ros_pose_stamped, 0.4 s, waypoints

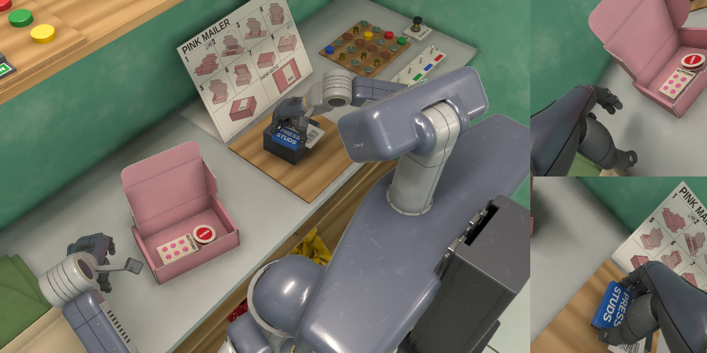R 465 -234 130, 0 0 -100, 99 17 0, 49, tips 15 3 125, 15 90 128, 6 45 62, -10 42 56, -22 42 51. L 479 320 153, 7 -6 -100, -79 61 -9, 68, tips 15 -5 124, 24 -88 125, 6 -88 125, -10 -40 66, -21 -40 59. Base. Camera -130 490 1117, 43 -46 -78, -74 -68 -1
right_pose: {position: {x: 0.4652, y: -0.2342, z: 0.1304}, orientation: {x: 0.646, y: 0.764, z: -0.002, w: 0.000}}
right_gripper: {position: 0.0490}
right_thumb: {thumb_x: 0.0154, thumb_y: 0.0033, thumb_z: 0.1250}
right_index: {index_x: 0.0153, index_y: 0.0899, index_z: 0.1277}
right_middle: {middle_x: 0.0065, middle_y: 0.0447, middle_z: 0.0624}
right_ring: {ring_x: -0.0096, ring_y: 0.0421, ring_z: 0.0563}
right_little: {little_x: -0.0219, little_y: 0.0416, little_z: 0.0508}
left_pose: {position: {x: 0.4795, y: 0.3196, z: 0.1531}, orientation: {x: -0.441, y: 0.896, z: -0.040, w: 0.018}}
left_gripper: {position: 0.0677}
left_thumb: {thumb_x: 0.0146, thumb_y: -0.0053, thumb_z: 0.1243}
left_index: {index_x: 0.0237, index_y: -0.0880, index_z: 0.1254}
left_middle: {middle_x: 0.0064, middle_y: -0.0880, middle_z: 0.1250}
left_ring: {ring_x: -0.0099, ring_y: -0.0401, ring_z: 0.0665}
left_little: {little_x: -0.0215, little_y: -0.0396, little_z: 0.0593}
base: {forward: 0.0000, left: 0.0000, turn_left: 0.000}

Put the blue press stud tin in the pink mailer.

right_pose: {position: {x: 0.4077, y: -0.0978, z: 0.1402}, orientation: {x: 0.542, y: 0.840, z: -0.002, w: -0.002}}
right_gripper: {position: 0.0336}
right_thumb: {thumb_x: 0.0159, thumb_y: 0.0253, thumb_z: 0.1243}
right_index: {index_x: 0.0162, index_y: 0.0766, index_z: 0.1284}
right_middle: {middle_x: 0.0065, middle_y: 0.0448, middle_z: 0.0624}
right_ring: {ring_x: -0.0097, ring_y: 0.0419, ring_z: 0.0566}
right_little: {little_x: -0.0213, little_y: 0.0408, little_z: 0.0513}
left_pose: {position: {x: 0.4795, y: 0.3198, z: 0.1532}, orientation: {x: -0.441, y: 0.896, z: -0.040, w: 0.018}}
left_gripper: {position: 0.0676}
left_thumb: {thumb_x: 0.0146, thumb_y: -0.0054, thumb_z: 0.1243}
left_index: {index_x: 0.0238, index_y: -0.0883, index_z: 0.1256}
left_middle: {middle_x: 0.0063, middle_y: -0.0884, middle_z: 0.1254}
left_ring: {ring_x: -0.0100, ring_y: -0.0403, ring_z: 0.0670}
left_little: {little_x: -0.0217, little_y: -0.0398, little_z: 0.0594}
